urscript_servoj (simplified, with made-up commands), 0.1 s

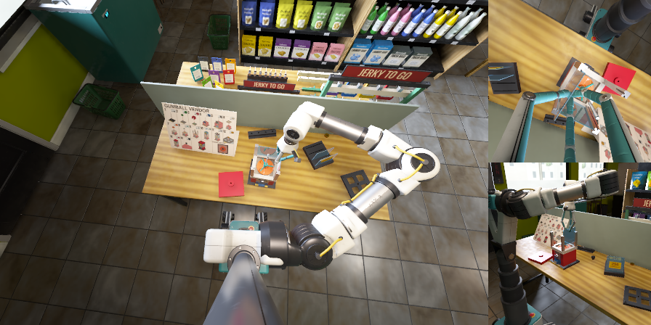R joints 115 55 -109 118 -77 84 158, 407 -171 287, -1 2 -100, 14 99 2, 0, tips 0 -6 198, 3 3 199, -4 3 199. Torso joints 366. Base. Camera 58 -7 1125, 36 2 -93, 3 -100 0
servoj([2.0156, 0.9520, -1.8991, 2.0520, -1.3380, 1.4619, 2.7550])
rq_move(255)
set_thumb([0.000, -0.006, 0.198])
set_index([0.003, 0.003, 0.199])
set_middle([-0.004, 0.003, 0.199])
set_torso([0.366])
set_base([0.000, 0.000, 0.0000])

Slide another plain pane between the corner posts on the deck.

servoj([1.9756, 0.9529, -1.9159, 2.0616, -1.3825, 1.4252, 2.7642])
rq_move(191)
set_thumb([0.000, 0.019, 0.187])
set_index([-0.029, -0.017, 0.180])
set_middle([0.028, -0.016, 0.180])
